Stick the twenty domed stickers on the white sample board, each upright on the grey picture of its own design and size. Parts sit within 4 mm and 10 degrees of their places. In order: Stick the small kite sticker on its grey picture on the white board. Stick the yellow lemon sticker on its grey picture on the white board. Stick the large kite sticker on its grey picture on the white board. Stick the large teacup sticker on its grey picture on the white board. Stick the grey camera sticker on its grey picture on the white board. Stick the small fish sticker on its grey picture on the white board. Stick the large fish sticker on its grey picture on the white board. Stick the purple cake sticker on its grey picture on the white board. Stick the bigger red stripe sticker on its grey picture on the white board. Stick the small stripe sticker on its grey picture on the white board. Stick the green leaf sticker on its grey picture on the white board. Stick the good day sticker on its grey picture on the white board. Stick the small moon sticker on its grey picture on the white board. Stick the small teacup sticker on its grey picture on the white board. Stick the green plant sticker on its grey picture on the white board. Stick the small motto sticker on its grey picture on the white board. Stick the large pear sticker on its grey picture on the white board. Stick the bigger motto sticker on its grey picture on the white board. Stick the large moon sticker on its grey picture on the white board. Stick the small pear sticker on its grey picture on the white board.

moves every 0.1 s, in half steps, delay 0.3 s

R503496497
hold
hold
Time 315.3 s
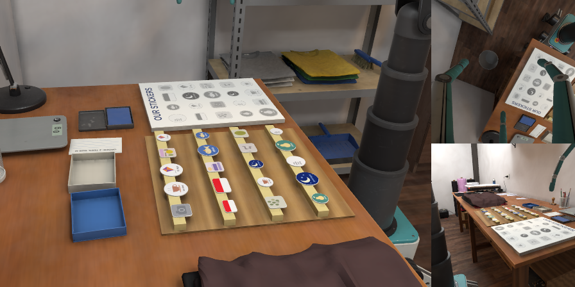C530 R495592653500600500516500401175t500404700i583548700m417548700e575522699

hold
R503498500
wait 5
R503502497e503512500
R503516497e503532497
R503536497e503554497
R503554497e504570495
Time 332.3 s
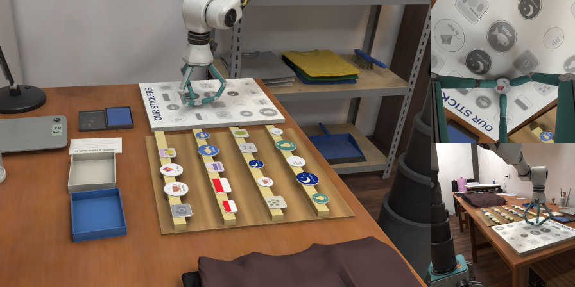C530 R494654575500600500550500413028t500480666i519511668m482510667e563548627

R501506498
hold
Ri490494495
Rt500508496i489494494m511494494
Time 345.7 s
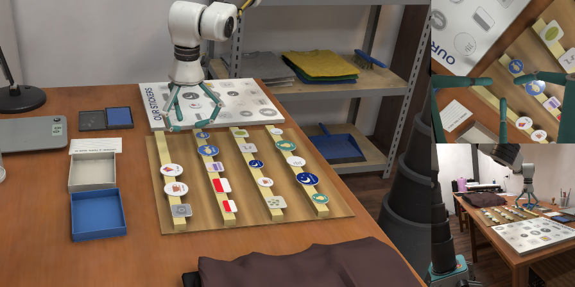C530 R490647525500600500547500412047t500470667i526515667m474515667e544558597

R485508378499502502500e479504385
R490514397
R495518428
R499520455
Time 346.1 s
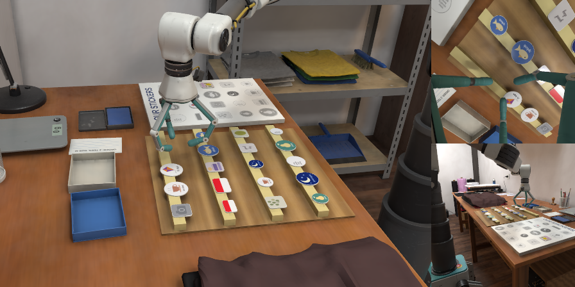C530 R486647499500600500547500412047t500470667i526515667m474515667e538561576

R498516477
R499512492
hold
hold
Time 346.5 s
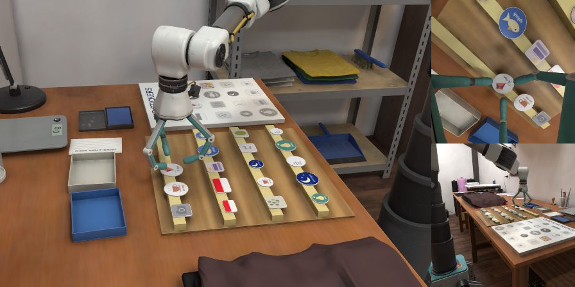C530 R485651486500600500547500412047t500470667i526515667m474515667e537562562

hold
hold
hold
R503506500
R503514500
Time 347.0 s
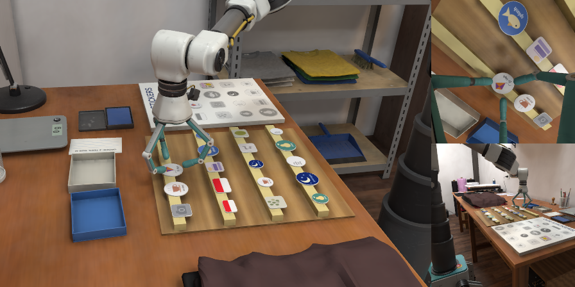C530 R485652486500600500547500412047t500470667i526515667m474515667e537562560

R504518498
R503516497
hold
hold
hold
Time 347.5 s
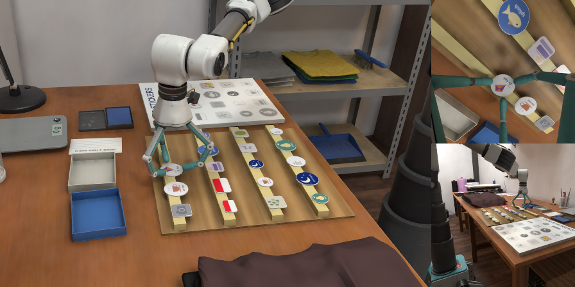C530 R485655486500600500547500412047t500470667i526515667m474515667e538563560

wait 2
Rt500504500i496498500m504498500
Rt500503499i497498499m503498499
Rt500505498i494497498m506496498
Ri495497498m504498498
Rt500505499i493496498m506497498
Rt500506498i493496497m507496497
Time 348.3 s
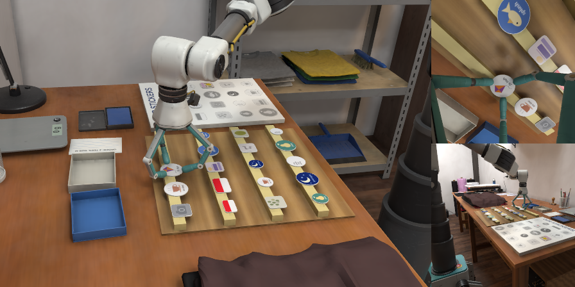C530 R485655486500600500547500412044t500472667i525514667m476514667e538564559

Ri492495497m508496497
hold
Rt500508497i490494496m509495496
Ri489494496m510494496
Rt500509496i488493495m511494495
hold
Rt500511495i487492494m513493494
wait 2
R503496500
R503492500
R502484504
R502476510
R502468525
R502464544
R500466571
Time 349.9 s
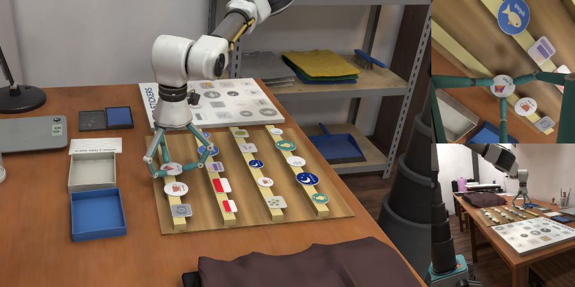C530 R485654486500600500547500412044t500472666i525515667m476514667e538564560

R503474596501498498500
R505484619
R504490632
R503494639e526480616
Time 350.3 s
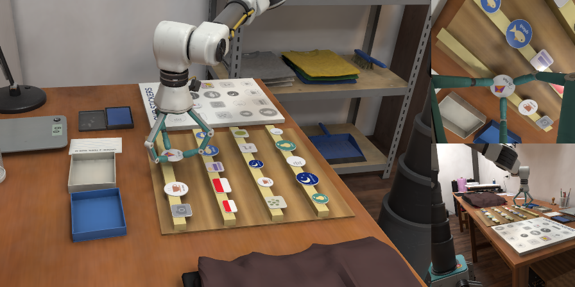C530 R485650492500600499547500412044t500472666i525515667m476514667e538562567

R504498642
R504498642500498500500
R504498642
R504496642
